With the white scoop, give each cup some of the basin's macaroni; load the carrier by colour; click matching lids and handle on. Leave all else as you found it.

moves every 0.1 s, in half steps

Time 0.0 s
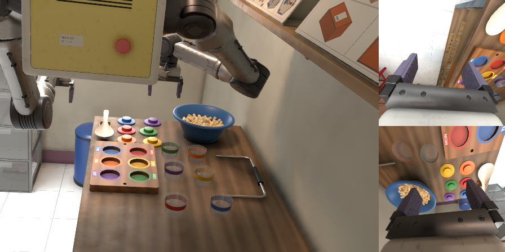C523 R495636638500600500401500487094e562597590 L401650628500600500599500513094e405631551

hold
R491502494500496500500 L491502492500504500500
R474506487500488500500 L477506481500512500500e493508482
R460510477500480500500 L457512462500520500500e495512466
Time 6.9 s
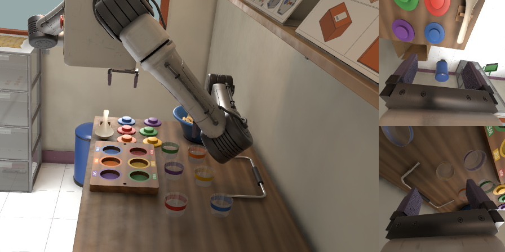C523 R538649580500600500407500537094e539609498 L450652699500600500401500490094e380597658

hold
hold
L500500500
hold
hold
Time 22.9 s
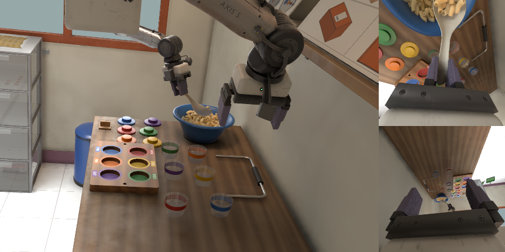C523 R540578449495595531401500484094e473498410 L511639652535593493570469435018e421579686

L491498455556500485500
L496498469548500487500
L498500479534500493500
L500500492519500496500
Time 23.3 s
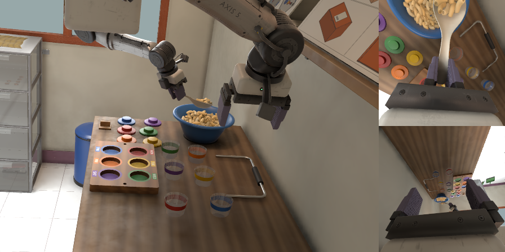C523 R540578449495595531401500484094e473498410 L510639644543587524568487428018e420590674

hold
hold
L500500500
hold
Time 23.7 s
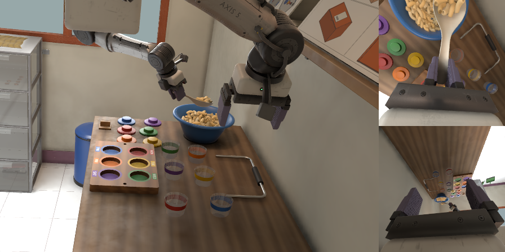C523 R540578449495595531401500484094e473498410 L510639644544586527568488427018e420591673

hold
L493500484500504500500
L486502467498508502500
L479502445495510503500
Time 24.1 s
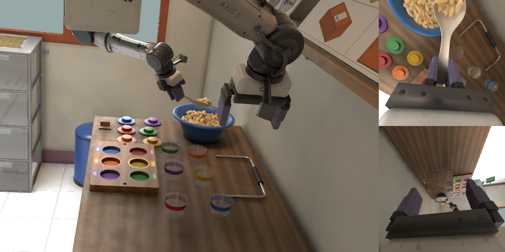C523 R540578449495595531401500484094e473498410 L508639640544586525566488425018e419592672

L475500432495514503500
L473500423495516503500
L471502423493516503500e495516474
L471502423493516503500e495516474
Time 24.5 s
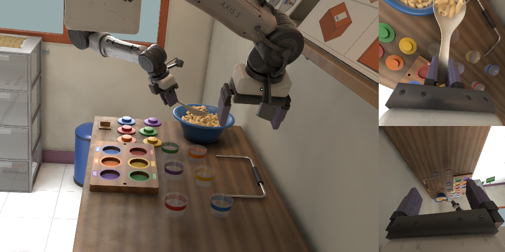C523 R540578449495595531401500484094e473498410 L503639625544588517557487419018e417595666

L473500423493516503500e496518471
L473502421493516505500e497518467
L475502423493518505500
L475502423493518503500
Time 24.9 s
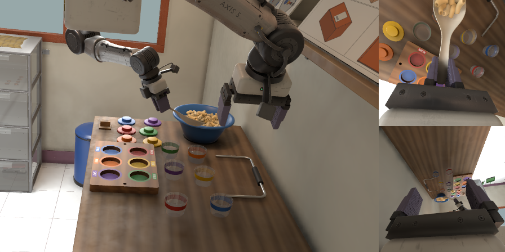C523 R540578449495595531401500484094e473498410 L497639608543590507547484413018e416599659

L475502425495516503500
L477502424495516505500
L479502424493516503500
L478502426493516503500e505516466
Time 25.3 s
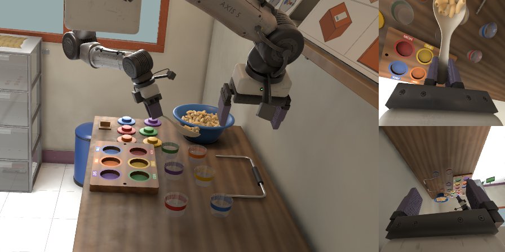C523 R540578449495595531401500484094e473498410 L492640591541591498537481409018e415603650

L477504426493516505500
L480504427493518505500
L480504427493518503500
L482504429493516503500
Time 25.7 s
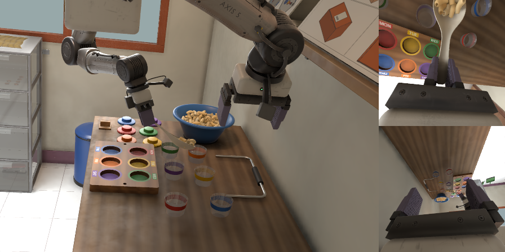C523 R540578449495595531401500484094e473498410 L487641575537592488525478406018e417607642

L482506429493514505500
L486508432493514505500e516514464
L487512436494514507500
L487514442494514507500
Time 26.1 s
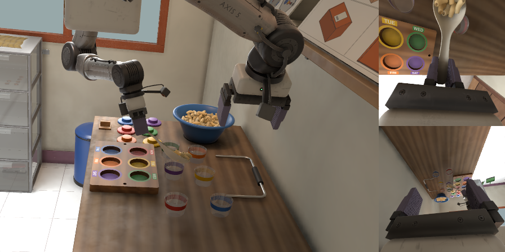C523 R540578449495595531401500484094e473498410 L484643560532593480516474405018e419610633

L489516443493512507500
L491518445492512509500
L492520447492512509500
L492520449494510509500
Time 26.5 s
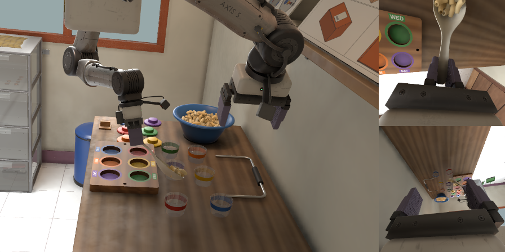C523 R540578449495595531401500484094e473498410 L482647548524593473509470405018e422612626

L492520451494510509500
L494516460494508507500
L497512473495506503500e515504487
L499506485e511502496
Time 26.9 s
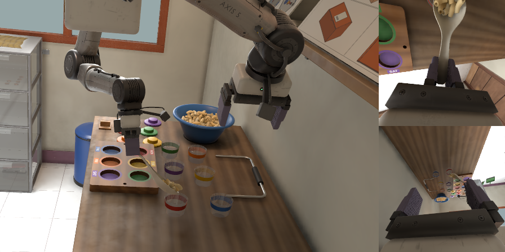C523 R540578449495595531401500484094e473498410 L480650539518593468505467406018e425613621

hold
hold
hold
hold
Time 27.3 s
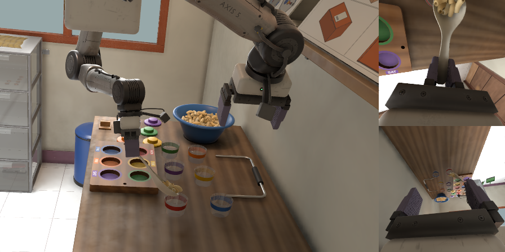C523 R540578449495595531401500484094e473498410 L480650539518593468504466406018e426613621

hold
hold
hold
hold
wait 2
